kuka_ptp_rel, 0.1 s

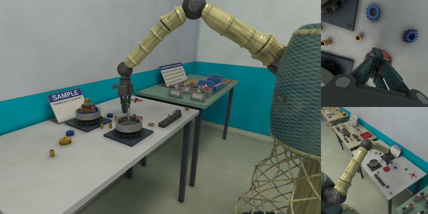R joints 122 9 -8 78 3 -43 18, 869 -391 71, 0 1 -100, -54 -84 -1, 0. Torso joints 633. Base. Camera 715 767 483, -4 -94 -33, -100 3 3

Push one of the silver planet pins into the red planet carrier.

PTP_REL {A1 1.16, A2 -0.13, A3 -0.19, A4 0.67, A5 -0.06, A6 -0.43, A7 0.03}
GRIP(0.2)
